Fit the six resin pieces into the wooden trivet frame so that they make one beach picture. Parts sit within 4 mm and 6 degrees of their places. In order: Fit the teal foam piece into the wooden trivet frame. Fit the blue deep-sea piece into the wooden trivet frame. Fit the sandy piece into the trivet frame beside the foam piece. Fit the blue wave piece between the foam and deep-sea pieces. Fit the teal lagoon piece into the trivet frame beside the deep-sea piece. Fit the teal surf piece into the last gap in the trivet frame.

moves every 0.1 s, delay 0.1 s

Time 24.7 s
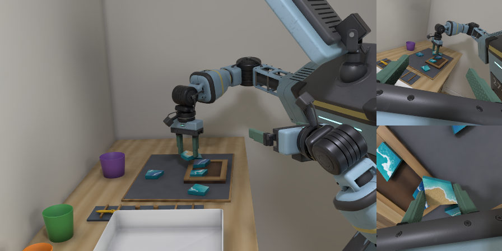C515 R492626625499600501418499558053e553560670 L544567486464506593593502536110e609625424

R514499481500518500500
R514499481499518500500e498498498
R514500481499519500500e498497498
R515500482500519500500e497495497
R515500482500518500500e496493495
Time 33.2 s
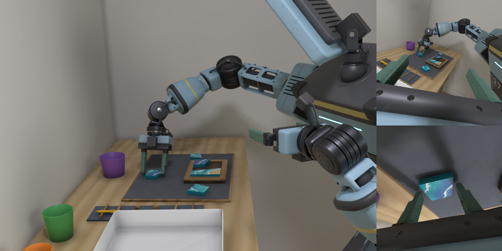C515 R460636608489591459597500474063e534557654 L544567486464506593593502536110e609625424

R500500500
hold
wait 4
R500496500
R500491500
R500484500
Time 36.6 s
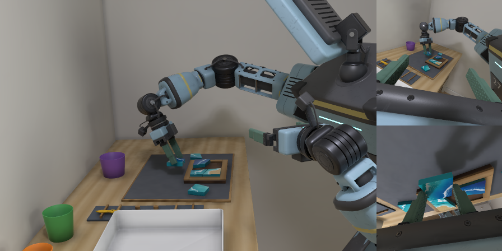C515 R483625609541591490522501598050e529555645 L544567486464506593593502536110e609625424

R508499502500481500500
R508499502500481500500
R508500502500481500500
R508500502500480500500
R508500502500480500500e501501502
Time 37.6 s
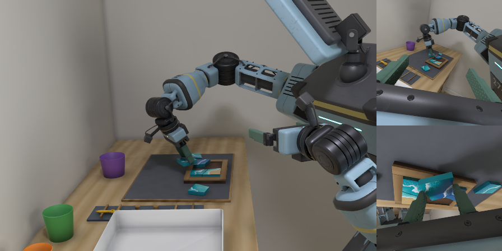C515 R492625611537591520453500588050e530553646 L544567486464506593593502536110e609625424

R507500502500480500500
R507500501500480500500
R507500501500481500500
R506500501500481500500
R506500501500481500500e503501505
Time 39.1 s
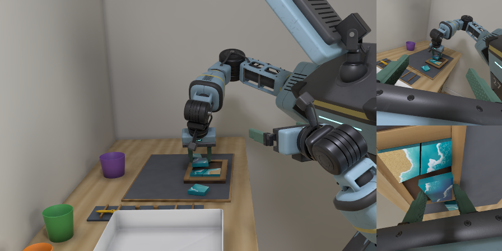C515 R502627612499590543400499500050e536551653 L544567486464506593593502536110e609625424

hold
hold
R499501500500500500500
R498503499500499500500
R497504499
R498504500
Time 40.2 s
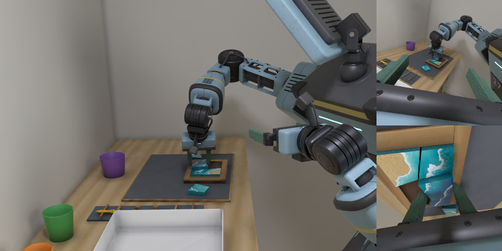C515 R501630612498590543400500497050e534552652 L544567486464506593593502536110e609625424

R500504500
R499504500e499505501
R499503500
hold
hold
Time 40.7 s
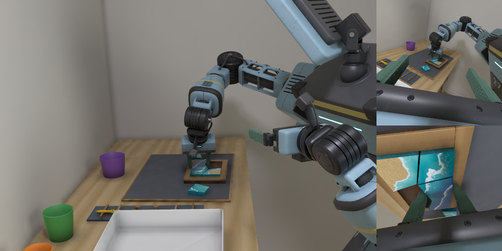C515 R500633612499590543400500497050e534553652 L544567486464506593593502536110e609625424

R500500500500500500510
R500500500500500500507
hold
R500498500
R500496500
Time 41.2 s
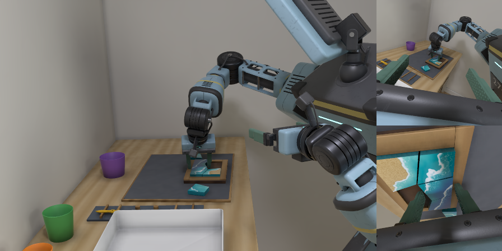C515 R500633612498590543400500497057e534553652 L544567486464506593593502536110e609625424

R500492501499500500500
R500489503498500500497
R499489513494500500500
R497492525490500500500
R496496538488500499500
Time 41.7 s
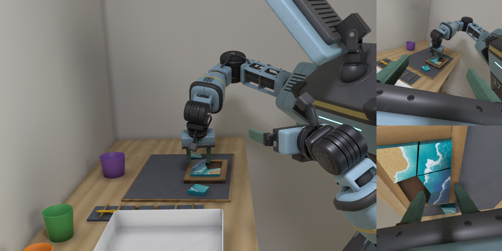C515 R500628616498593537400499497054e542556661 L544567486464506593593502536110e609625424

R495500547488499499500
R495502551487499499500
R495504552487500499500
R496505547487500499500
R496505539488500500500
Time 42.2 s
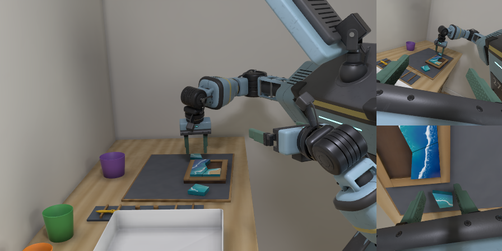C515 R498628639499599515400500497054e561576676 L544567486464506593593502536110e609625424

R497503526491500500500e517518505
R499502514495500500500
R499501505
R500500501500500500500
hold
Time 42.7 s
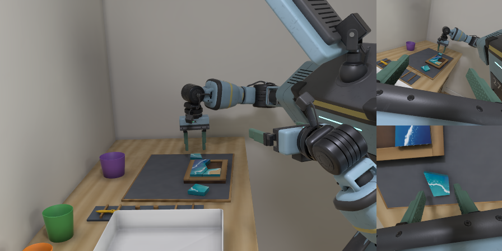C515 R498630652499600500400499496054e569586679 L544567486464506593593502536110e609625424

R500500500
hold
R500505500
R500510500
R500513500
R500513500
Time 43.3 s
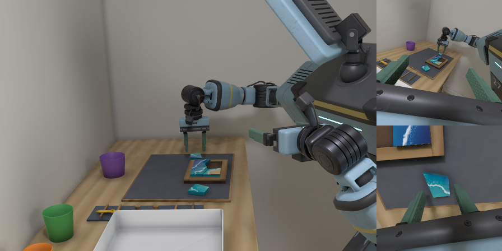C515 R498632652499600501400499496054e570587679 L544567486464506593593502536110e609625424

R500511500
R500508500
hold
R500501500
R500500500500500500483
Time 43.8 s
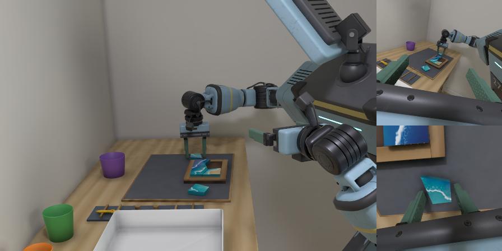C515 R498637652499600501400499496054e570587679 L544567486464506593593502536110e609625424

hold
hold
hold
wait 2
R500496500
R500491500
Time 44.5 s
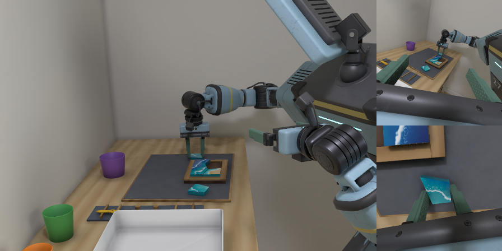C515 R498637652499600501400499496041e570587679 L544567486464506593593502536110e609625424

R500484500500501500500
R500479499500502500500
R501480498500506500500
R503485496500511500500
R505492492500516500500
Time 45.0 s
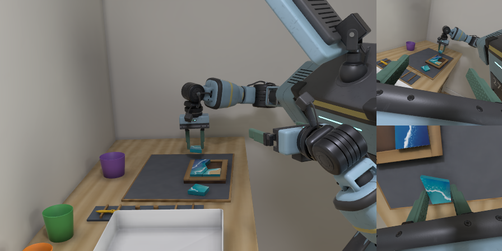C515 R498627651499600501400499506041e569587679 L544567486464506593593502536110e609625424

R507497489500519500500
R508499488500519500500
R508500488499519500500
R508500488499519500500
R508500488500519500500
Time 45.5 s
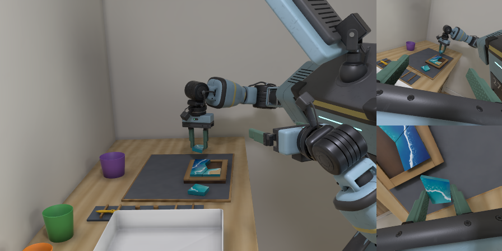C515 R502626645499600500409499541041e570588679 L544567486464506593593502536110e609625424

R509500488500520500500
R509500488500520499500
R508500488500519499500
R507500488500519500500
R508500488499519500500
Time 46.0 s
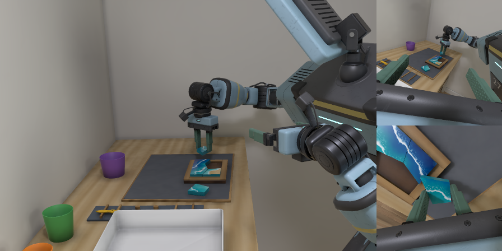C515 R506626638499600501430499571041e570588679 L544567486464506593593502536110e609625424

R509500488499519500500
R508500488500519500500
R508500487500520500500
R508500487500520500500
R508501488500519500500
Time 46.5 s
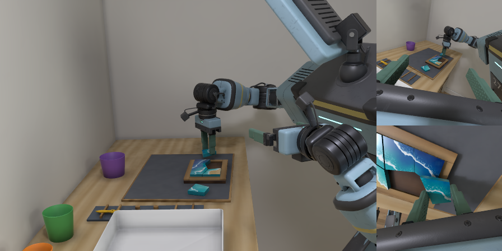C515 R511626631499600500460499592041e570588678 L544567486464506593593502536110e609625424

R508502488500519500500
R508503488500520500500
R508504490500519500500
R506504491499518500500
R504503494499513500500
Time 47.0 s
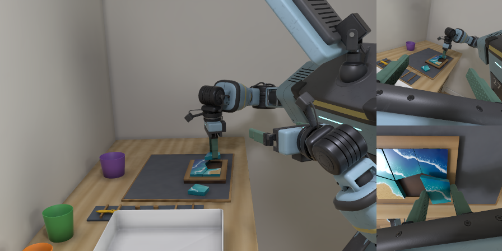C515 R515628625499600500495500600041e569588678 L544567486464506593593502536110e609625424

R502502497500508500500
hold
hold
hold
R500501500
R500503500500500499500
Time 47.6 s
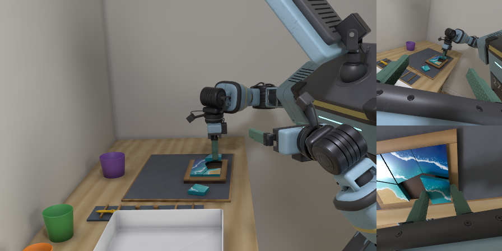C515 R515629624499600500502500600041e569588678 L544567486464506593593502536110e609625424

R500504500
R500504500
R500504500
R500504500e500497500
R500504500
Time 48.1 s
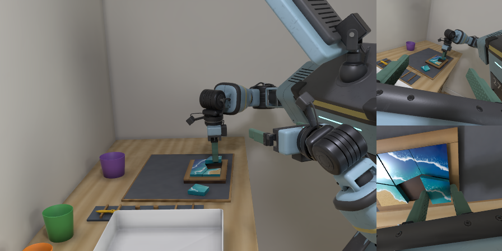C515 R515631624500600500502500600041e569588678 L544567486464506593593502536110e609625424

R500504500501500500500
R500504500
R501504500
R501504501
R501503501
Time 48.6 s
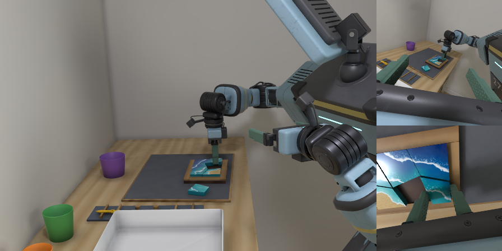C515 R515633624500600501502499600041e569587678 L544567486464506593593502536110e609625424

hold
R500501500
hold
hold
R500500500500500500510
R500500500500500500507
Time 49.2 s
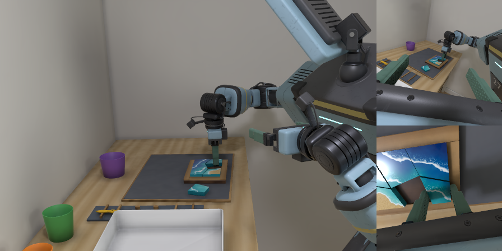C515 R516634624500600501502499600041e569587679 L544567486464506593593502536110e609625424

hold
hold
hold
R500498500
R500495500
R499490499500499500500
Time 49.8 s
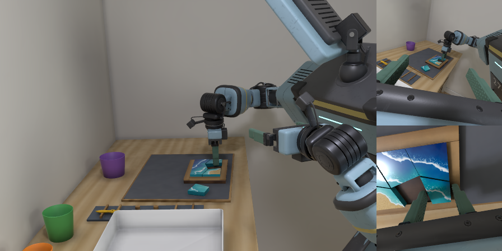C515 R516633624500600501502499600048e569587679 L544567486464506593593502536110e609625424

R499488497500497500518
R498489491500492500500
R496491484500487500500
R493495476500483500500
R492498470499481500500
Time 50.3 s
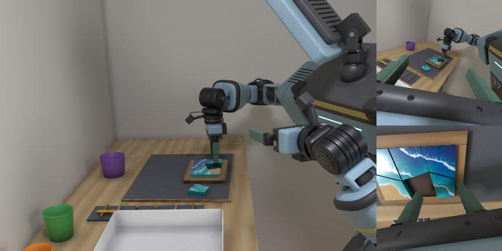C515 R514628619500600501487499599066e562578677 L544567486464506593593502536110e609625424

R492500468499481500500
R492500468500481500500
R491500467500481500500
R491500467499482500500e473471473
R491500468499482500500e475480473
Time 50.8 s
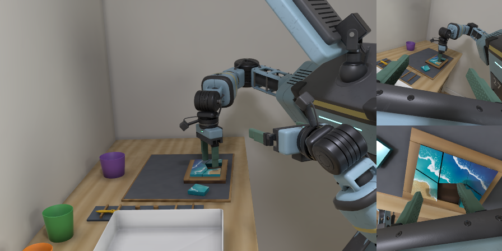C515 R509628603500600501456498590066e549559668 L544567486464506593593502536110e609625424

R492500468499481500500
R491500468499481500500
R491500468499481500500
R491501467499481501500
R492502468500482501500
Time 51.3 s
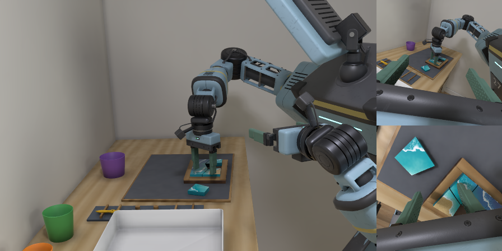C515 R504628586500600501427499568066e536549652 L544567486464506593593502536110e609625424

R493502472500482500500
R494503476500483500500
R495502485499487500500
R497501492499492500500
hold
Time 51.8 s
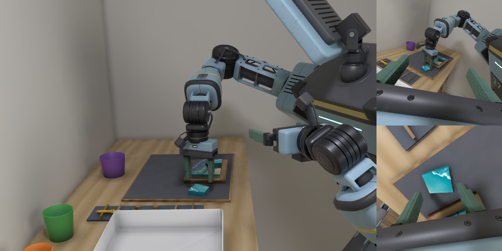C515 R500629572499600501409499542066e527546638 L544567486464506593593502536110e609625424

hold
hold
R500505500
R500510500
R500513501
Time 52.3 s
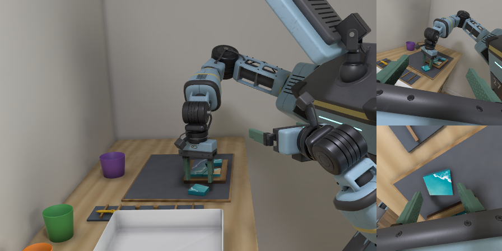C515 R500631571499600500408499540066e527547637 L544567486464506593593502536110e609625424

R500513500
R500511500
R500507500
hold
R500501500
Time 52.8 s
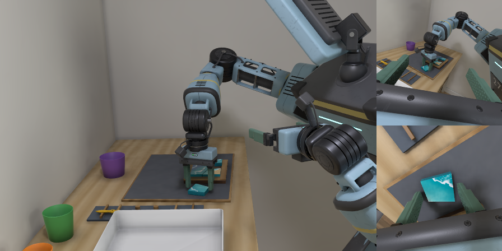C515 R500636571499600500408499540066e526548636 L544567486464506593593502536110e609625424

R500500500500500500483
Re500503502
hold
hold
hold
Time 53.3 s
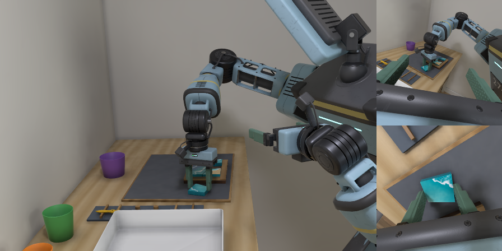C515 R500636571499600500408499540052e525549637 L544567486464506593593502536110e609625424

hold
R500496500
R500491500
R500484500
R500480501501501500500
R501480505500506500500
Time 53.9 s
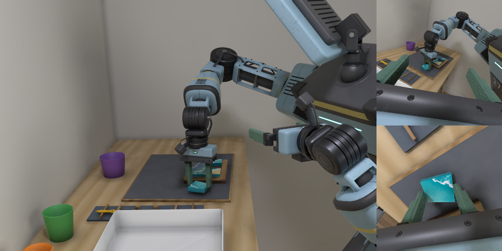C515 R500632571499600500408499540052e526548638 L544567486464506593593502536110e609625424

R503484510500510500500
R506491517500514500500
R507497522500516500500
R508500525500517500500
R508500526501517500500e514508525
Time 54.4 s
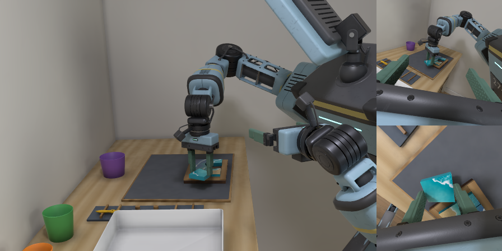C515 R503625580499600500420499560052e534546648 L544567486464506593593502536110e609625424

R508500526501517500500e515511526
R508500526500517500500
R508500526500517500500
R508500525500518500500
R508500526500517500500
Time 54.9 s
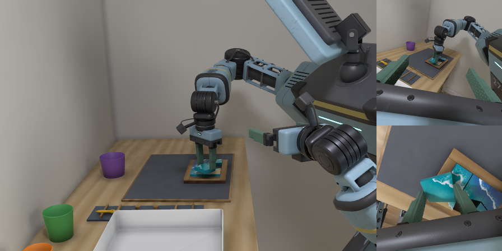C515 R507625592499600500441499581052e541551659 L544567486464506593593502536110e609625424

R509500526500517499500
R508502526501517499500
R508504525501517500500
R507504522500517500500
R507505519500516500500
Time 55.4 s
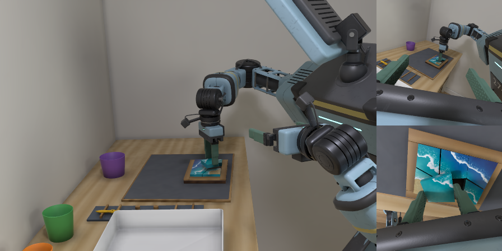C515 R512626607499600500474500597052e555567673 L544567486464506593593502536110e609625424

R505504512500511500500
R502502506501506500500
R500500502501503500500
hold
hold
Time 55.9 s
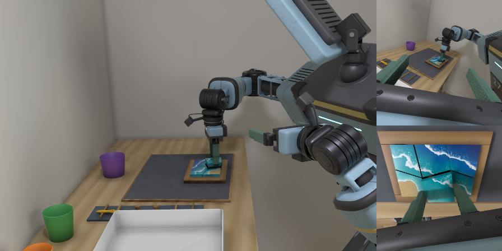C515 R514628612499600501489499599052e559572675 L544567486464506593593502536110e609625424

hold
R500502500
R500504500
R500504500
R500504500
R500504500
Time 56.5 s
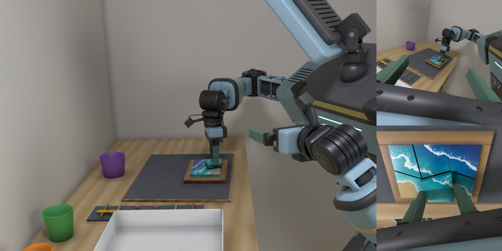C515 R514629612499600501489499599052e559572675 L544567486464506593593502536110e609625424

R500504500
R500504500
R500504500
R500504500
R500503500
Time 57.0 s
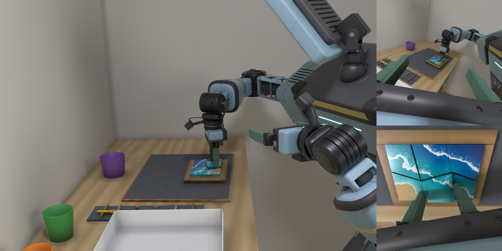C515 R514632612499600501489499599052e559573675 L544567486464506593593502536110e609625424

hold
hold
R500500500
hold
R500500500500500500510
R500500500500500500507
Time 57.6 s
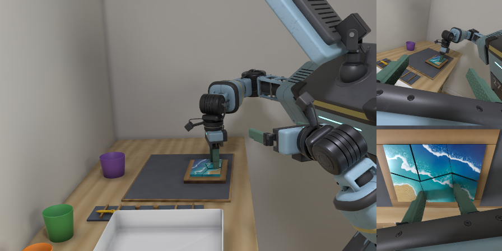C515 R514632612499600501489499599053e559573675 L544567486464506593593502536110e609625424

hold
hold
hold
R500496500
R500491500
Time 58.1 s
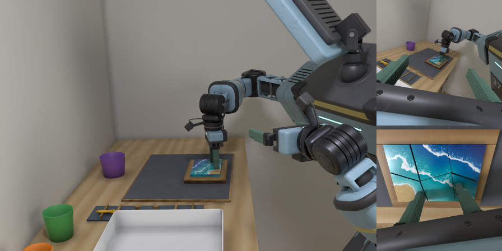C515 R514632612499600501489499599059e559573675 L544567486464506593593502536110e609625424

R499479500500500501500
R500468500500500502531
R500460500500500506500
R501457500501500510500
R501458500502500513500
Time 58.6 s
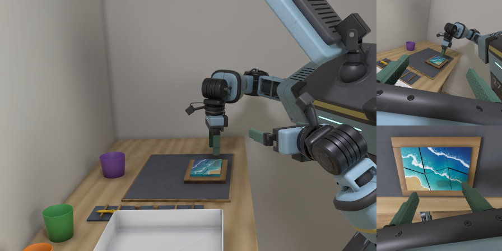C515 R514614612490599501489498599090e560573676 L544567486464506593593502536110e609625424

R501463500502500514500
R500475500501500510500
R500487500500500505500
R500495500500500502500
hold
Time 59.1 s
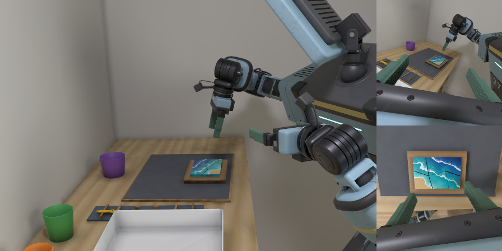C515 R514602612474597503490494599090e561573676 L544567486464506593593502536110e609625424

hold
hold
hold
hold
hold
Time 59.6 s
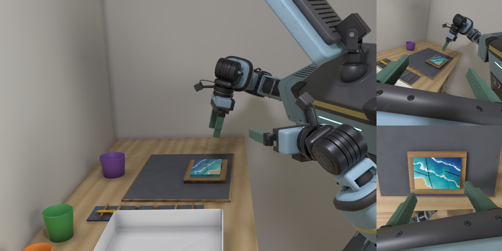C515 R514602612474597503490494599090e561573676 L544567486464506593593502536110e609625424

hold
hold
hold
hold
hold
